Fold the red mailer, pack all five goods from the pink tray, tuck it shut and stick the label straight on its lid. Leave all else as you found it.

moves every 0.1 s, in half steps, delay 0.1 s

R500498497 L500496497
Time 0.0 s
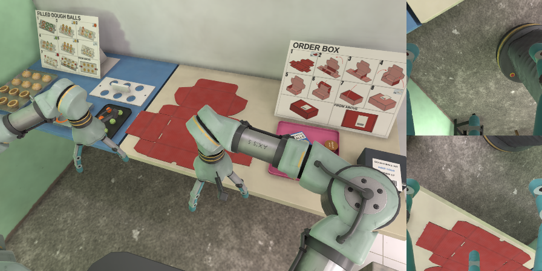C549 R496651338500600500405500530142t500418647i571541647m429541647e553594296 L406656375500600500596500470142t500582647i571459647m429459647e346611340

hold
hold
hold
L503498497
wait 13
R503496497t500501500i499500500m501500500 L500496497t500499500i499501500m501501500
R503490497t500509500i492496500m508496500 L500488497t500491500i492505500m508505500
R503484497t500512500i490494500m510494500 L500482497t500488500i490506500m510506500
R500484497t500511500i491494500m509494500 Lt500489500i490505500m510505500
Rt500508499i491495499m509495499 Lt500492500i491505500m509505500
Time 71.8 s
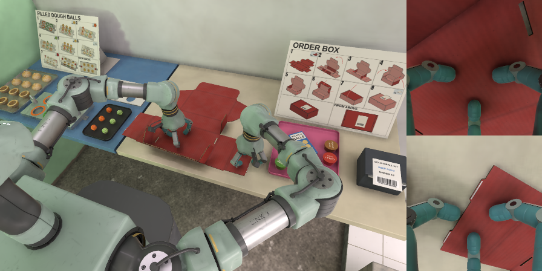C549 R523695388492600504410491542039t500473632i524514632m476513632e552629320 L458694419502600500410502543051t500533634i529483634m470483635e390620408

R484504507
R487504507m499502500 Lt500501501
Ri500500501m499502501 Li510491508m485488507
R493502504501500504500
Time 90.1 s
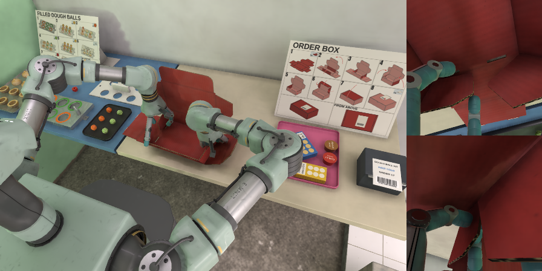C549 R496690410516592536409499541000t500490632i505504632m495504632e537624342 L441683430500600499473499404111t500619620i531482647m469482647e377602407

L507500513t500498502
Lt500498503
Lt500498503
Lt500497504
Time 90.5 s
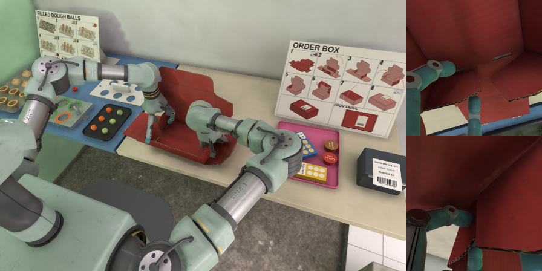C549 R496690410516592536409499542000t500490632i505504632m495504632e537624342 L441683431500600499473499404112t500619620i531482647m469482647e379603407

Lt500495505
Lt500495505
Lt500496504i492505500m508505500
Lt500499501i493504502m507504502
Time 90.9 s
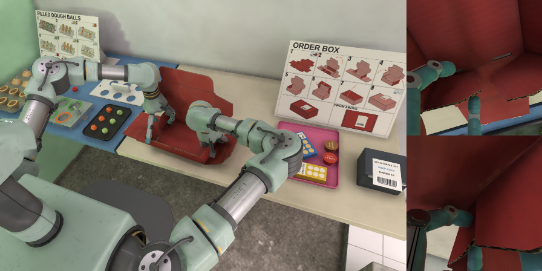C549 R496690410516592536409499542000t500490632i505504632m495504632e537624342 L441683431500600498473498404105t500616623i528484647m472484647e379602407

Lt500499501i484510494m516509494
Li484509493m516509493
Lt500498503i484509493m516509493
Li485508491m515508491
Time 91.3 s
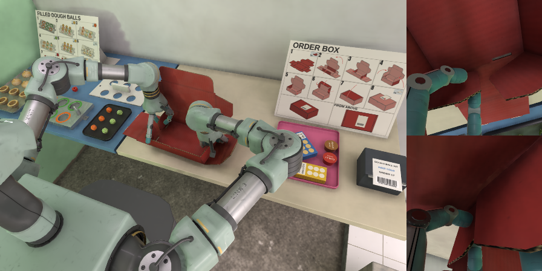C549 R496690410516592536409499542000t500490632i505504632m495504632e537624342 L441683431500600498473498404081t500619621i511494641m487493642e379603407

Li486508490m515508490
Li486508489m514508490
Lt500498503i487507489m514508490
Li487506489m514507490
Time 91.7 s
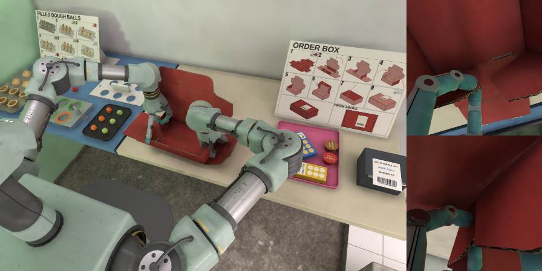C549 R496690410516592536409499542000t500490632i505504632m495504632e537623342 L441684431500600498473498404074t500620619i505500636m491496639e379603407

hold
Lt500496505i487503490
hold
hold
R500514497t500509494i489493490m513492490 L501502499
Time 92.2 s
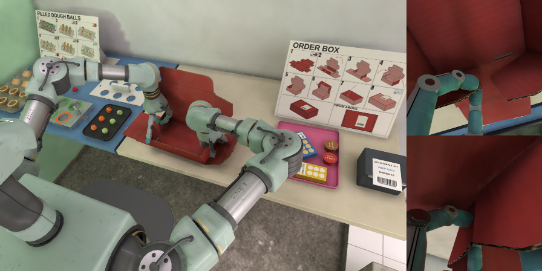C549 R496690410516592535409499542000t500489632i505504632m495504632e537623342 L441684431500600498474498404073t500619621i505500635m491496639e379603407

R500510497t500500499i499500500m501500500 L501506499
R501508499t500498500i501501500m499500500 L501508499
R500500497t500497500i502501500m498501500 L499510499
R496474490t500496500i503502499m497502499 L499512499
R491446479t500492501i508504500m492504500 L497514497
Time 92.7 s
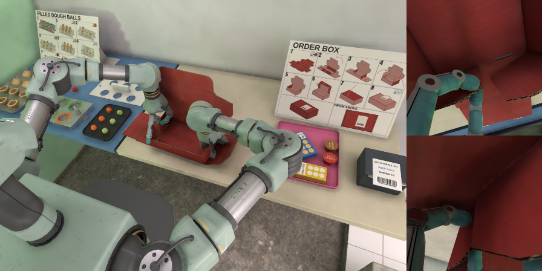C549 R496690410515593534409500542006t500486632i508506633m493506632e537623342 L442684431500600498473498404073t500619621i505501634m490497638e379603407

R491426470t500485502i515508500m484508500
R494420467t500481504i521511504m478511504 L497512497t500496504
R508416468t500482509i520511509m480511509
R520410472t500489507 Lt500495504
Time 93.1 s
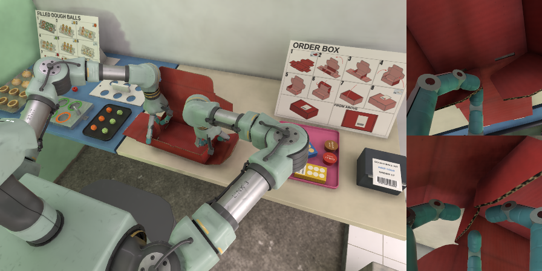C549 R495675404515592535409499542053t500465639i530518639m470517638e538613338 L442684431500600499473499404072t500617622i505502634m490498638e379603407

R532406472t500495504 Lt500495505
R542410474499496501500t500498501i502501501 Lt500495504
R561438469505472511500
R584468463514444523500e592590379
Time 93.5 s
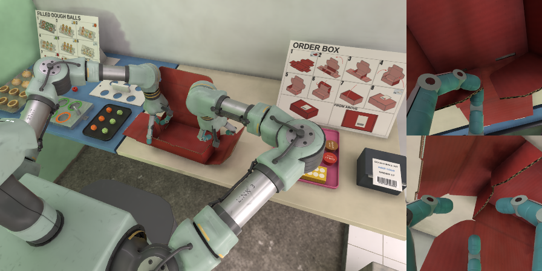C549 R503661400509592537406496533061t500461641i533520641m467519641e544606329 L442684431500600499474499404070t500613625i505502634m490498638e379603407

R601492458521426530500t500500499e598646356
R610498458522422532500e572654367 Le503510503
R604508464523422530500t500499500e540644392
R593524469525418532500t500499501e514634428
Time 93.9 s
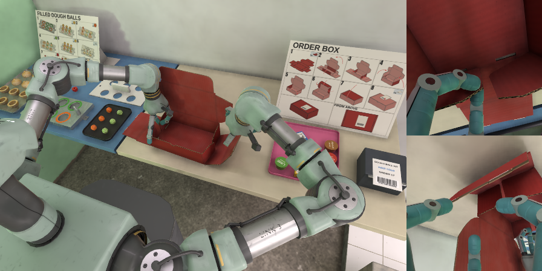C549 R518661394477587544403478493061t500461640i533520641m467520641e558630306 L442684431500600499474499404069t500613626i505502634m490498638e379603407

R571552479523422530500e495622466
R541580491521432527500e482606495
R514602503518444522500
R496610510515452519500
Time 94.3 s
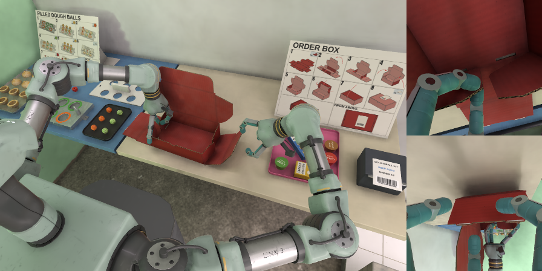C549 R527673391445575537420466451062t500461641i533520641m467520641e556649302 L442684431500600499473499404069t500613626i505502634m490498638e379603407

R491592508511462514500
R491556505
hold
R497502500
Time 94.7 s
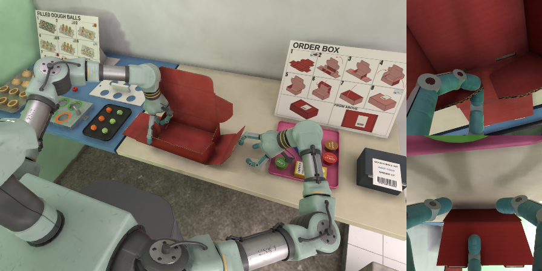C549 R526685392434569531432463437062t500461641i533520641m467520641e552657305 L442684431500600499473499404069t500613626i505502634m490498637e379603407

hold
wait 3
R496494499
hold
R496494499
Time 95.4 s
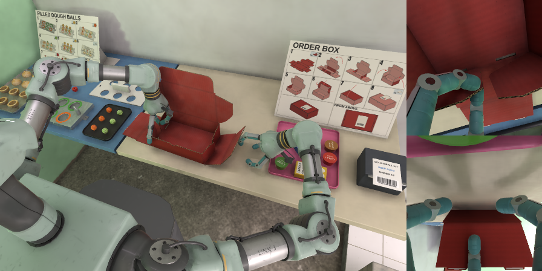C549 R526685392435569531432464437062t500461641i533520641m467520641e552657305 L442684431500600499473499404069t500613626i505502634m490498638e379603407

hold
hold
R477486508 L497510497509500497500
R457474516 L497512497513500496500
R440460524 L497512497511500495500
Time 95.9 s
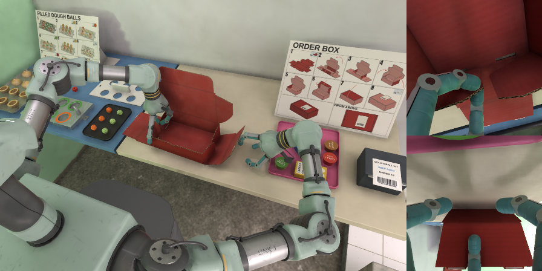C549 R523683393435569531432464437062t500461641i533520641m467520641e552656306 L442684431501600502473502404069t500613626i505502634m490499638e378603407

R434454527 Lt500504497
R432458530m499500500
R429464530
R427474531500500497500 Lt500501499
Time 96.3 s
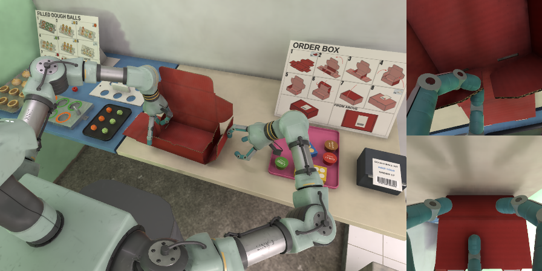C549 R512677398435569531432464437062t500460641i533520641m467519641e550655312 L442684431502600504473504404072t500617622i505503633m490499637e377602407

R426484532499500493500
R426496532497500491500 Lt500500501
R430504531496500490500
R439512526493500487500
